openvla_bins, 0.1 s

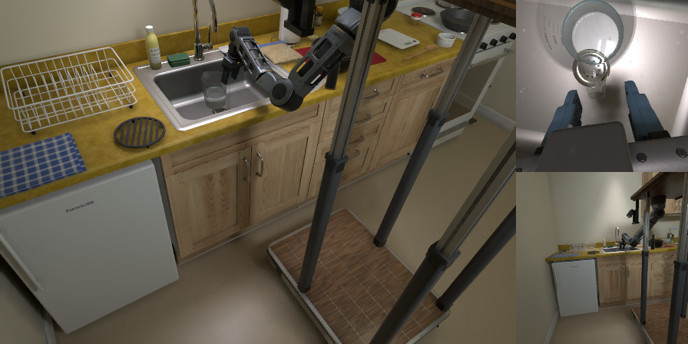R -131 -423 1607, -27 55 79, 64 -51 58, 53. Camera 1723, 4 -72 -69

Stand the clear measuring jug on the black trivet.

128 131 128 128 130 129 143
